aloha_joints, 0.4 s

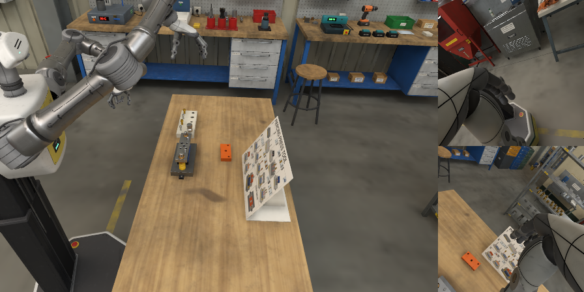R joints 121 23 -68 50 -100 92 -127, 657 131 573, 0 0 -100, 100 0 0, 104, tips 9 -10 133, 25 112 135, 7 113 135, -11 113 131. L joints 24 96 -37 123 117 -102 -128, 324 505 163, -6 5 -100, 96 27 -4, 67, tips 12 -9 134, 26 -92 136, 7 -92 135, -11 -43 71. Torso joints 832. Base. Camera 495 -1003 1031, 20 75 -63, 97 -24 3
[0.426, 1.682, -0.651, 2.140, 2.045, -1.780, -2.228, 0.64, 0.012, -0.009, 0.134, 0.026, -0.092, 0.136, 0.007, -0.092, 0.135, -0.011, -0.043, 0.071, 2.109, 0.394, -1.185, 0.876, -1.738, 1.606, -2.215, 1.00, 0.009, -0.010, 0.133, 0.025, 0.112, 0.135, 0.007, 0.113, 0.135, -0.011, 0.113, 0.131, 0.832, 0.000, 0.000, 0.000]

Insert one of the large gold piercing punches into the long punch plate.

[0.436, 1.665, -0.651, 2.118, 2.052, -1.786, -2.208, 0.60, 0.013, -0.013, 0.135, 0.026, -0.090, 0.136, 0.007, -0.089, 0.135, -0.011, -0.044, 0.072, 2.109, 0.393, -1.185, 0.874, -1.738, 1.606, -2.215, 1.00, 0.009, -0.010, 0.133, 0.025, 0.112, 0.135, 0.007, 0.113, 0.135, -0.011, 0.113, 0.131, 0.832, 0.000, 0.000, -0.001]
